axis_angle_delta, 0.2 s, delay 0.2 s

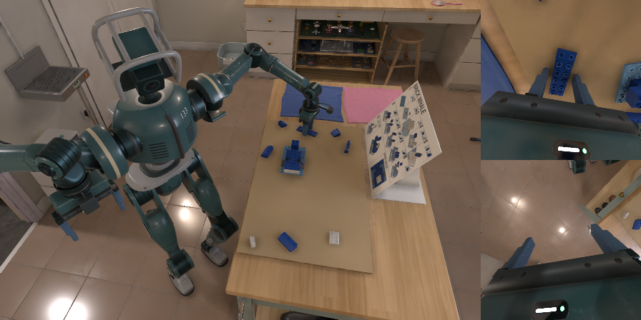R 339 -340 378, 0 0 -100, 0 100 0, 110. L 242 602 23, -1 0 -100, 22 -98 0, 46. Base. Camera 913 -365 1008, -54 45 -71, 68 74 -5

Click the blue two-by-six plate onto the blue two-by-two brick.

left position: 0.0 0.0 0.0; gripper: 0.6
base: 0.0 0.0 0.0
